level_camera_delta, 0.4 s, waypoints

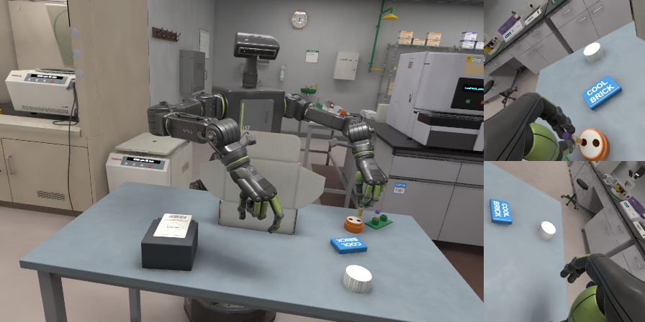R 63 361 644, 0 100 0, 84 0 -54, 68, tips 15 5 124, 24 89 125, 6 88 125, -10 40 66, -22 39 60. L 407 393 858, 0 100 0, -24 0 97, 4, tips 15 -36 124, 24 -54 125, 6 -56 125, -10 -42 56, -22 -42 51. Base. Camera 1342, 2 31 95, 100 -7 0

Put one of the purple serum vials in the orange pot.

R501499500500500500501t500500500i500500500m500501500r500500500l500500500 L498505499500500500496t501490497i498505498m500504498r500499499l501501500 B500500500
